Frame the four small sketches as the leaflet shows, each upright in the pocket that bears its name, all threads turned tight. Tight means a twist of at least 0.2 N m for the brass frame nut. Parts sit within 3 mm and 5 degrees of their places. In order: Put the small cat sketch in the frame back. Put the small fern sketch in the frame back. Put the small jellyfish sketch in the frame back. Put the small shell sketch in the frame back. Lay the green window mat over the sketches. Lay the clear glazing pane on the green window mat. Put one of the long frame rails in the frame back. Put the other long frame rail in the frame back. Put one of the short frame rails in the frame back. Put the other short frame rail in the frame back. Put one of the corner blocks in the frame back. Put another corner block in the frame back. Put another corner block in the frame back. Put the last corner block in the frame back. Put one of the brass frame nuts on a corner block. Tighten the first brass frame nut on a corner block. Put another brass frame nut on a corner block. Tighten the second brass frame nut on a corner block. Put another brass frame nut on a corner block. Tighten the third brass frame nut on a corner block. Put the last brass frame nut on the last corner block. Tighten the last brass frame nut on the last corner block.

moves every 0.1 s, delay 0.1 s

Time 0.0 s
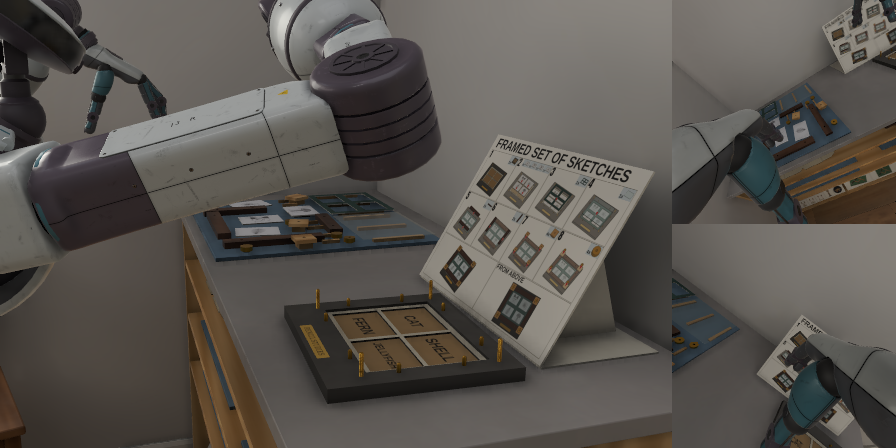C514 R507544554500600500592500539119t521486652i530630654m506630655e510517434 L389543633500600500408500462119t521514652i530370654m506370654e279563630

hold
R500492500
R500479500
R500462500
R499448500e491472507
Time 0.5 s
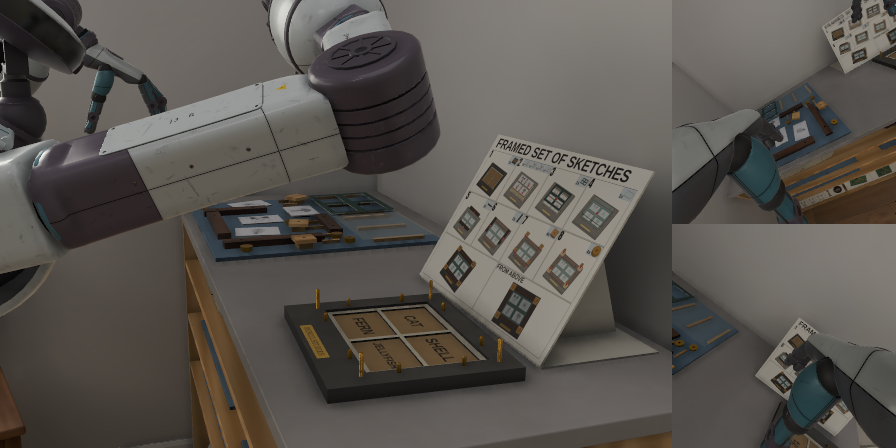C514 R507535554500600500592500539119t521486652i530630654m506630655e509513435 L389543633500600500408500462119t521514652i530370654m506370654e279563630

R499439500e489468507
R500436500e488468509
R500436500e487468511
R500436500e485467511
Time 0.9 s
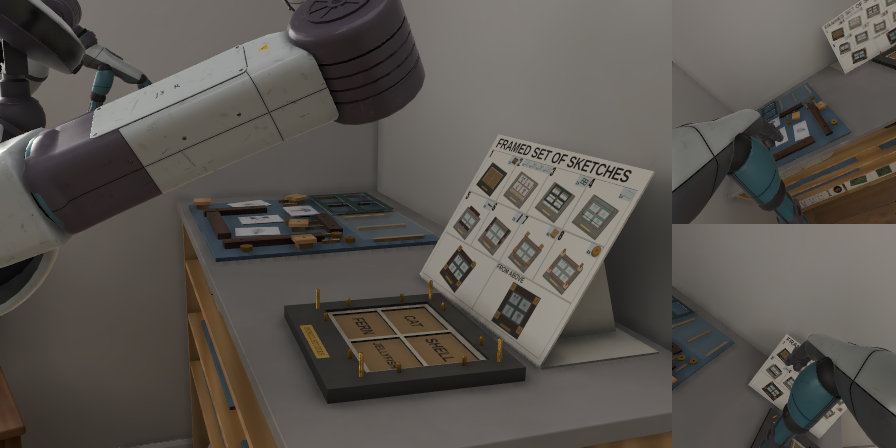C514 R507508554500600500592500539119t521486652i530630654m506630655e504499439 L389542633500600500408500462119t521514652i530370654m506370654e278563630

R500437500e483467512
R500437499e482468513
R499447487500498499500e486476500
R500464468500496499500e494490479
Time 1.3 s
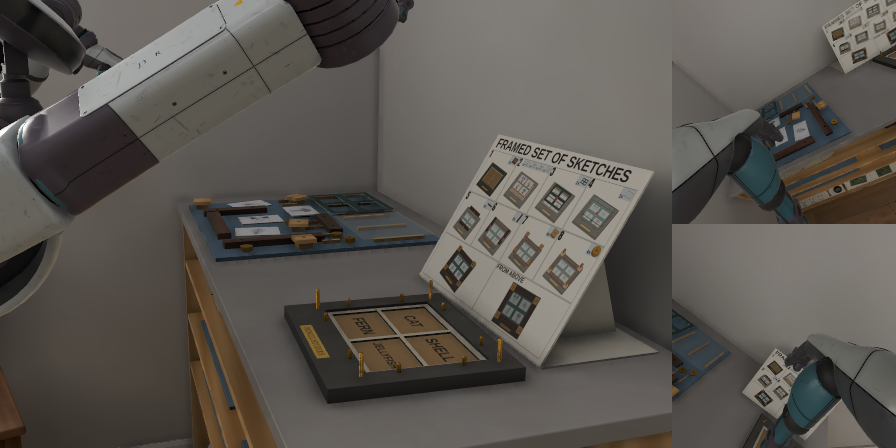C514 R507482552500600500591500540119t521486652i530630654m506630655e497486442 L389543633500600500408500462119t521514652i530370654m506370654e279563630

R501487450501494500500e502505458
R502508441501492500500
R501520439500491500500
R501523440499492501500
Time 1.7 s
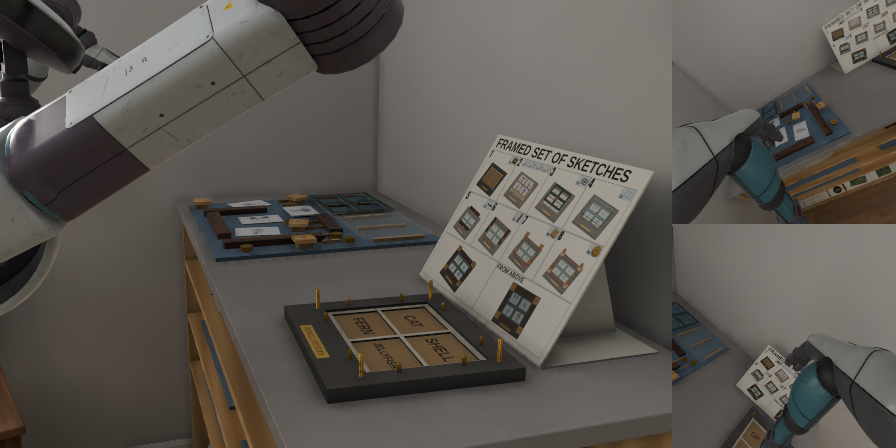C514 R507482529501600501586499550119t521486652i530630654m506630655e499493421 L389542632501600500408501462119t521514652i530370654m506370654e278563630

R499521441499492501500e500530441
R499519440499492501500e495529440
R499517438500491501500e491530442
R500517437500491501500e487531442
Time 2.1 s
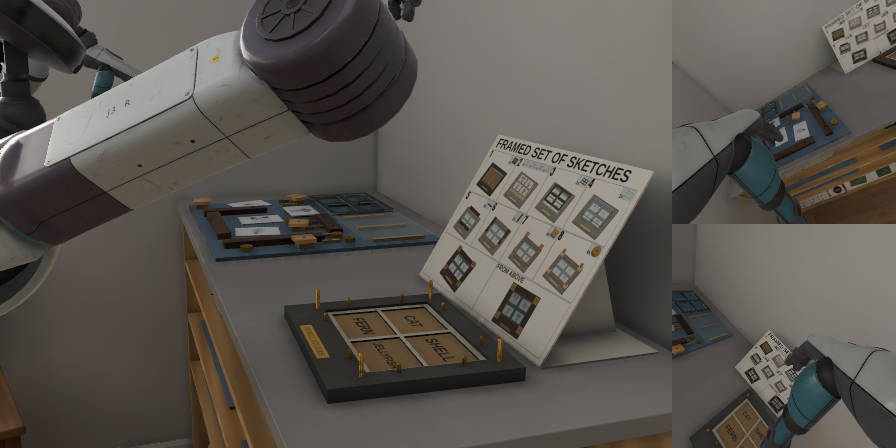C514 R507490503501600501580499561119t521486652i530630654m506630655e497506396 L389543633501600500408501462119t521514652i530370654m506370654e278563630

R500517437499492501500e483530444
R500516438499492501500e480530447
R500515439499491501500e477530450
R500514438499491501500e472530449
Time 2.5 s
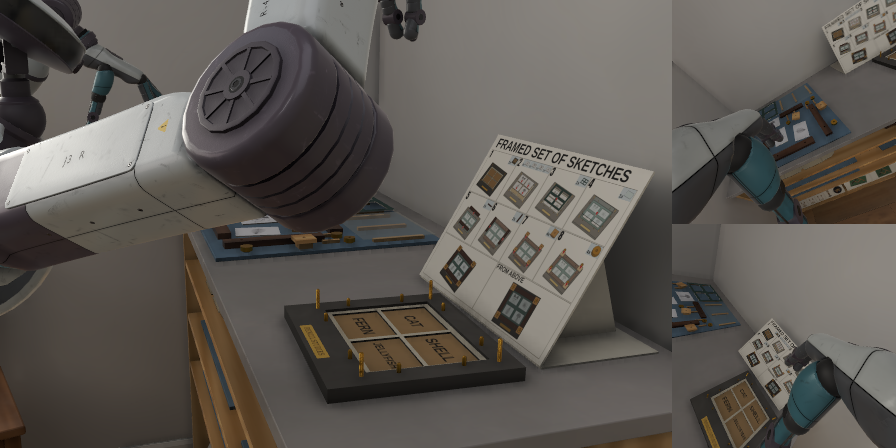C514 R507497476501600500571499570119t521486652i530630654m506630655e489519372 L389543633501600500408501462119t521514652i530370654m506370654e278563630

R500514437500492501500e468527452
R499514437500492501500e464525454
R499514437499491501500
R500513438499491501500
